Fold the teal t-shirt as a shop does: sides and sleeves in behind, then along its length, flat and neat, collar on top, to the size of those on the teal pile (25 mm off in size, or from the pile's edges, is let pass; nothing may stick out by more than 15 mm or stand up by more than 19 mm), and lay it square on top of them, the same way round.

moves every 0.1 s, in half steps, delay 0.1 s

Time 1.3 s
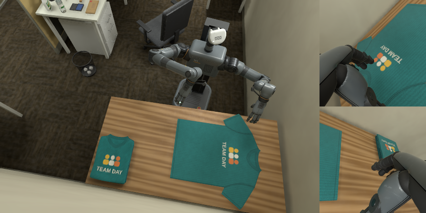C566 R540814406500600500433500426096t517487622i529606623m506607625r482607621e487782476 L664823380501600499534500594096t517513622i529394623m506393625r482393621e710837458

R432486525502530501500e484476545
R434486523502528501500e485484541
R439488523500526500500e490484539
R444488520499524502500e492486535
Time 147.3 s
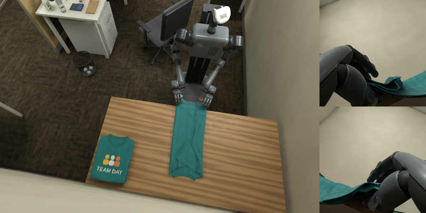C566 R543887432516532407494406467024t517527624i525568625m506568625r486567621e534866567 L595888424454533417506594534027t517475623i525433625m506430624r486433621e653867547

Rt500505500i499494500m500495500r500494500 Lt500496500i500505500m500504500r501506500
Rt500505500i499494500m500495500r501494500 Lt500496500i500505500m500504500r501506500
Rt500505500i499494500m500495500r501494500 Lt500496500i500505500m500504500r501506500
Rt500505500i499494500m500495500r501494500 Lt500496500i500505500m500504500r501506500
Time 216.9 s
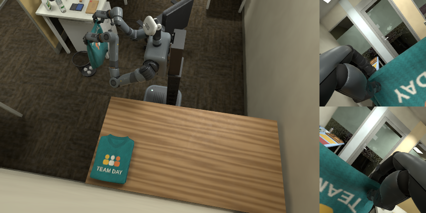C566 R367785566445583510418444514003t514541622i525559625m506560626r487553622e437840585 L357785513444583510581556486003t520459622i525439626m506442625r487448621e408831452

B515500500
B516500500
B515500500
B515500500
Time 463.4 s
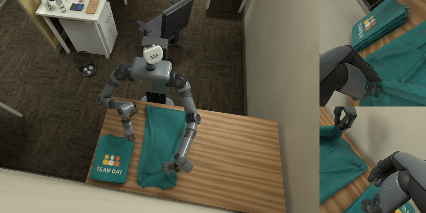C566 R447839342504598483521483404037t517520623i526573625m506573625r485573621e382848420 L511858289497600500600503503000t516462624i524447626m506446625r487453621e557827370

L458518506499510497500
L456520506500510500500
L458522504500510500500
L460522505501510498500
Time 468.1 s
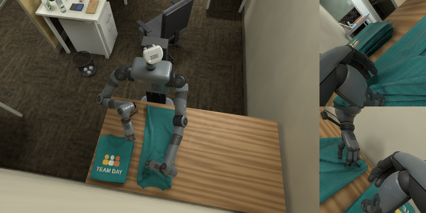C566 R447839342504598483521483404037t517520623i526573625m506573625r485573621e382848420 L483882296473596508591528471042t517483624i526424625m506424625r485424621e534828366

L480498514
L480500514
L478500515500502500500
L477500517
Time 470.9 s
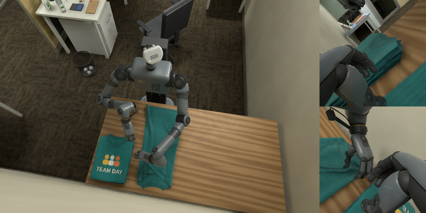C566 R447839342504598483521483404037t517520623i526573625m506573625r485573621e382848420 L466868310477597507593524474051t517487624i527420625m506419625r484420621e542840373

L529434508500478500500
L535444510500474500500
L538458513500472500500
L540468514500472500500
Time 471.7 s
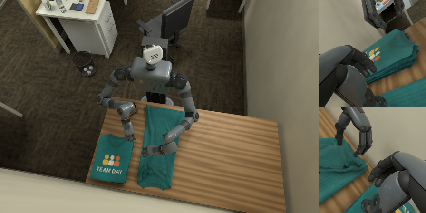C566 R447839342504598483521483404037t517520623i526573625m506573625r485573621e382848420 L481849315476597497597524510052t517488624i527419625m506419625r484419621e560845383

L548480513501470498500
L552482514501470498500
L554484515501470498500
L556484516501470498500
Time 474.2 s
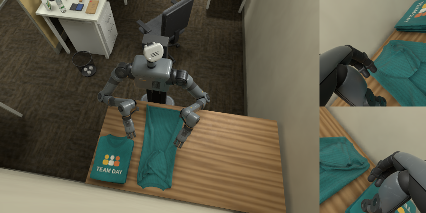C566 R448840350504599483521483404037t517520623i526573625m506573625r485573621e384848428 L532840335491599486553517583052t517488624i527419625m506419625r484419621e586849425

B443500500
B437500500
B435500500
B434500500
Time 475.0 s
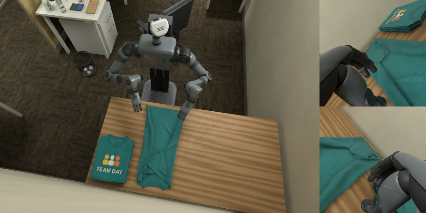C566 R457839402504598483521482404037t517520623i526573625m506573625r485573621e392848480 L541839388491598485553517583052t517488624i527419625m506419625r484419621e595849477

B459500500
B469500500
B479500500
B490500500
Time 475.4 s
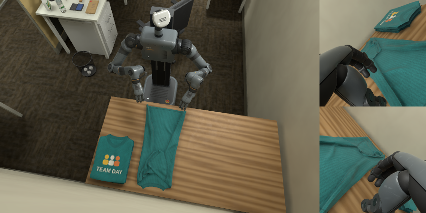C566 R460839421504598483521482404037t517520623i526573625m506573625r485573621e395848498 L544839407491598485552518583052t517488624i527419625m506419625r484419621e598849495

hold
hold
hold
hold
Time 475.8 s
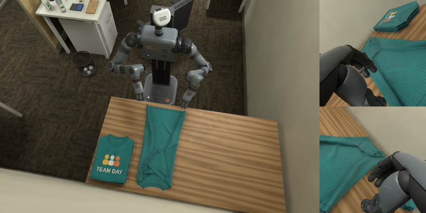C566 R461840423504598483521483404037t517520623i526573625m506573625r485573621e396848501 L544839408491599486552517583052t517488624i527419625m506419625r484419621e599849498

hold
hold
hold
R501502498500498500500t500498500i500502500m500502500r500502500 L500502500500502500500i500499500m500499500r500499500
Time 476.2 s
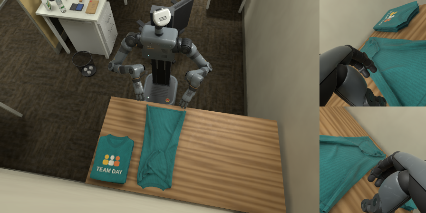C566 R461839423504598483521482404037t517520623i526573625m506573625r485573621e396848501 L544839408491599486553517583052t517488624i527419625m506419625r484419621e599849497

R502506501500494500500t500493500i501507500m500508500r499508500 L502506501500506500500t500505500i501495500m500495500r499494500
R504510499502490501500t500487500i501512500m500513500r499513500 L503510499503510499500
R505514498502486501500i501510500 L505516498503516499500
R508522496504480501500 L508522496503520499500r500499500
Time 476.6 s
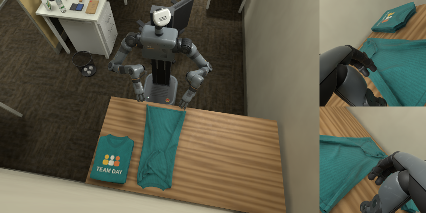C566 R461841423504599484525483405050t517514624i527580625m506581625r484581621e395848501 L545841408490599487556516581059t517491624i527415625m506415625r484415621e599849498

R510526497504474501500 L507526498503524497500
R510528497504472499500 L507526498503526497500
R510528497504472501500 L508528496503528497500
R510528497504472501500 L508528496501528496500
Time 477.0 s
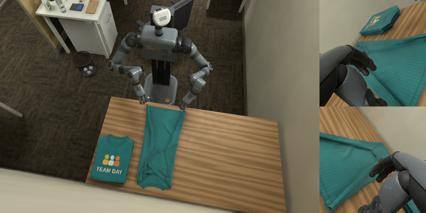C566 R463846422506599488542486410062t517507623i527586625m506586625r484586621e394848503 L546846408490599491570513571062t517492624i527415625m506414625r484414621e600848498

R512528496506472502500 L508528496501528496500
R511528498506472502500 L508530496503528497500
R510528497503472503500 L507530498503528497500
R510528497503472503500 L507530498501528496500
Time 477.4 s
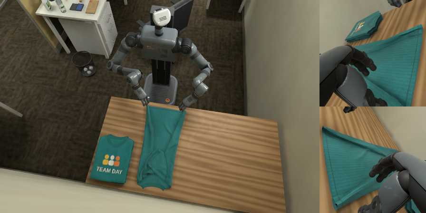C566 R466852422506600493560490421062t517507623i527586625m506586625r484586621e393847503 L548852407491599495583510554062t517493624i527415625m506414625r484414621e600847496

R512526496504472501500 L507528498502528494500
R512528496503474503500 L508528496502528494500
R512530496503472503500 L508528496501526496500
R511528498503472503500 L507528498501526496500
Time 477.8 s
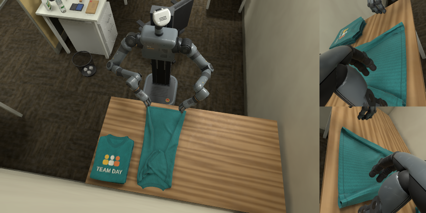C566 R468859421504600496576494435062t517507623i527586625m506586625r484586621e393846500 L550859407494600498593506535062t517493624i527415625m506414625r484414621e600845492

R511526498503472503500 L507528498502528494500
R511528498501474503500 L505528498502528494500
R511526498501474503500 L505528498499526496500
R509522499501478503500 L505522498499522497500
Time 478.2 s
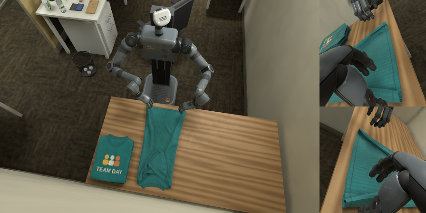C566 R470865420502600499588497452062t517507623i527586625m506586625r484586621e395845497 L551865406497600500599502515062t517493624i527415625m506414625r484414621e599844488

R507518498501482503500 L506518500501516498500
R504512499501488503500 L504512499501512498500
R503506499501494503500 L503506499499508497500
L500502500
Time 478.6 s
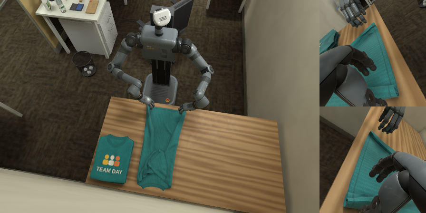C566 R472869420500600500594500465062t517507623i527586625m506586625r484586621e396844494 L553869406499600500600501502062t517493624i527415625m506414625r484414621e599843485

R500500500
hold
hold
R500502500t500504500r500497500 L500504500t500498500i500501500m500501500r500503500
R499508502500498500500t500508500i500497500m500498500 L500508500t501492500i500505500m500502500
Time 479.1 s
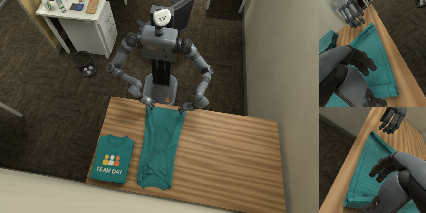C566 R472869420500600500594500465062t517507623i527586625m506586625r484586621e396844494 L553869406500600500600500500062t517493624i527415625m506414625r484414621e599843485

R499510502t500503500i500499500m500499500 L499510502t500498500i500501500m500501500r500502500
R497510501t500506500i500497500m500498500 L499510502t500492500i500505500m500503500
R497512501t500497500i500499500 L499510502500502500500t500502500i500499500m500501500
R499512502 L499510502
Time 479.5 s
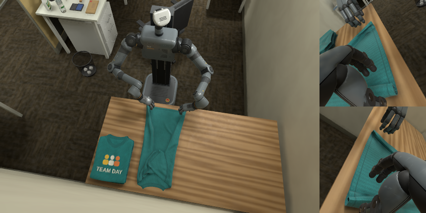C566 R472871420500600500594500466055t517513623i527584625m506585625r484584621e396844494 L553871406500600500600500500054t517487624i527418625m506416625r484416621e598844486

R499512502 L500510500t500504500
R497510501498498499500 L502510501
R497510501 L500510500
R500510500 L499510502
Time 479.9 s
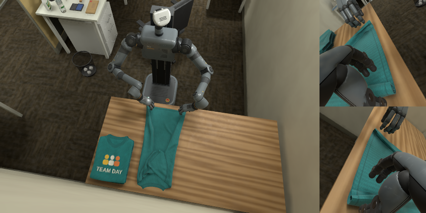C566 R472874420500600500594500467057t517510623i527583625m506584625r484584621e396845495 L553874406500600500600500499056t517489624i527417625m506417625r484416621e598844486

R500512500 L499510502
R497512501 L500510500500502500500
R497512501500498500500 L500510500
R497512501 L499510502
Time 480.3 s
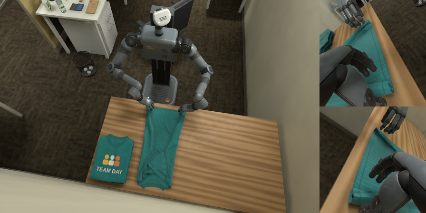C566 R471876420500600500594500467057t517510623i527583625m506584625r484584621e396845496 L553876406500600500600500499057t517490624i527417625m506417625r484416621e598845486

R499512502 L499512502
R499510502 L500510500
R499510502 L502510501
R499510502 L501510503
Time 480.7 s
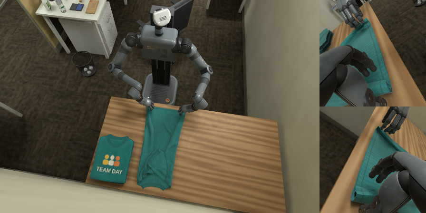C566 R471879421500600500595500468057t517510623i527583625m506584625r484584621e396846497 L553878406500600500600500498057t517490624i527417625m506417625r484416621e598845487

R497512501500498500500 L499510502500502500500
R497510501 L500510500
R497510501 L500510500
R499512502 L499510502
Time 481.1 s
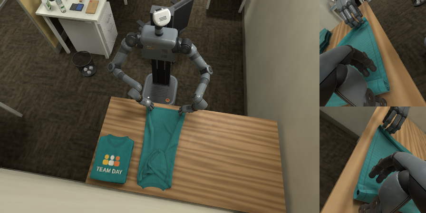C566 R471881421500600500595500469057t517510623i527583625m506584625r484584621e396847498 L553881407500600500600500498057t517490624i527417625m506417625r484416621e597846487

R499512502 L499510502
R498510499 L500512500
R498510499501498498500 L500512500
R499512502 L499510502500502500500
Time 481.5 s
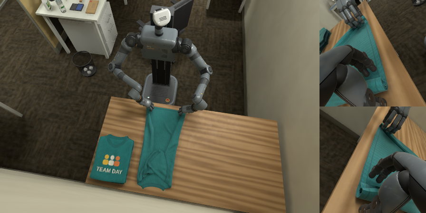C566 R470884421500600500595500469057t517510623i527583625m506584625r484584621e396847498 L553883407500600500600500498057t517490624i527417625m506417625r484416621e597846487

R499510502 L499508502
hold
hold
Rt500501500i500499500m500499500r500499500 L500500500t500499500i500501500m500501500r500501500
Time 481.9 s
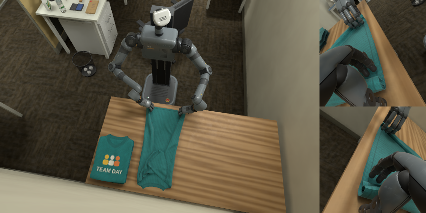C566 R470886421501600500595499470057t517510623i527583625m506584625r484584621e397848499 L553885407500600500600500497057t517490624i527417625m506417625r484416621e597847488

Rt500505500i500495500m500495500r500495500 Lt500495500i500505500m500505500r500505500
hold
Rt500505500i500495500m500495500r500495500 Lt500496500i500505500m500505500r500505500
Rt500504500i500495500m500495500r500495500 Lt500496500i500505500m500505500r500505500
Rt500504500i500495500m500495500r500495500 Lt500496500i500505500m500505500r500505500
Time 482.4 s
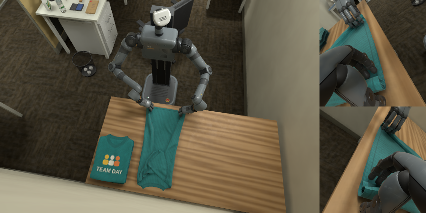C566 R470886421501600500595499470047t517515623i526578625m506578625r485578621e397848499 L553885407500600500600500497046t517485624i526422625m506422625r485422621e597847488

Rt500504500i499495500m500495500r500495500 Lt500496500i500505500m500505500r500505500
Rt500504500i499494500m500495500r500494500 Lt500496500i500505500m500505500r500505500
Rt500504500i499494500m500495500r500494500 Lt500496500i500505500m500505500r500505500
Rt500504500i499494500m500495500r501494500 Lt500495500i500505500m500505500r500505500
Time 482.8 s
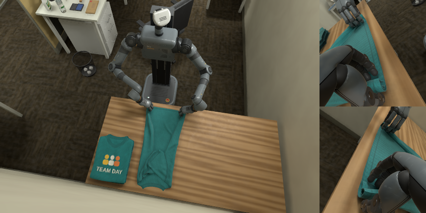C566 R470886421501600500595499470035t517520624i526571625m506572625r485571621e397848499 L553885407500600500600500497035t517480624i526429625m506429625r485428621e597847488

Rt500504500i499494500m500495500r501494500 Lt500495500i500505500m500505500r500505500
Rt500504500i499494500m500495500r501494500 Lt500495500i500505500m500506500r500505500
Rt500504500i499494500m500495500r501494500 Lt500495500i500505500m500506500r500505500
Rt500505500i499494500m500495500r501494500 Lt500495500i500505500m500506500r500505500
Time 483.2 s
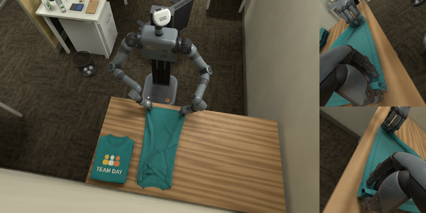C566 R470886421501600500595499470024t517524624i525563625m506566625r486563621e397848499 L553885407500600500600500497023t517474624i525435625m506436625r486434621e597847488

Rt500505500i499494500m500495500r501494500 Lt500494500i500505500m500506500r500505500
Rt500505500i499493500m500495500r501494500 Lt500494500i499505500m500506500r500505500
Rt500505500i499493500m500494500r501494499 Lt500494500i499505500m500506500r500505500
Rt500505500i499493499m500494500r501494499 Lt500494500i499506500m500506500r500505500
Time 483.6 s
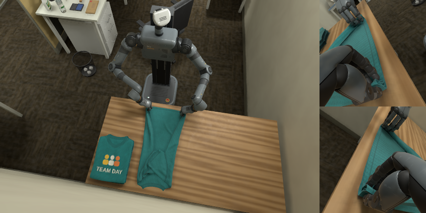C566 R470886421501600500595499470011t517530624i524555626m506560625r487556622e397848499 L553885407500600500600500497009t517468624i525441625m506443625r486441621e597847488

Rt500505500i499493498m500494500r501494500 Lt500494500i499506500m500506500r500505500
Rt500506500m500494500 Lt500494499i499506499m500507499r500505500
Rt500507500m500494500r500496500 Lt500493499i499507499m500506499r500506500
Rt500505499i500497499m500495499 Lt500495499m500503499r501506500
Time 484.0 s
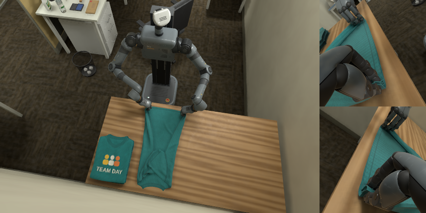C566 R470886421501600500595499470003t517533625i524551625m506553626r487550622e397848499 L553885407500600500600500497000t517464625i524446625m506448626r487447621e597847488

Rt502519494i499489496m500494497 Lt501481494i499510496m500507497
Rt503531487i498481492m500491494 Lt503468486i499517492m500511494
Rt505538482i498477489m500489493 Lt505462481i498521490m500513493
Rm500489494
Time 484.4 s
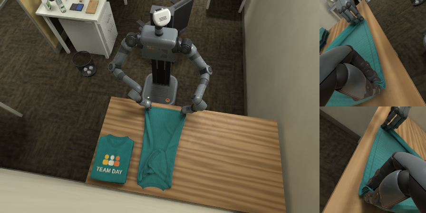C566 R470886421501600500595499470001t516534625i524551625m506551625r487548621e397848499 L553885407500600500600500497000t516463624i524448625m506449626r487452621e597847488

hold
R498500499 L502500501
L503500499
R498500499499500502500i498477489
hold
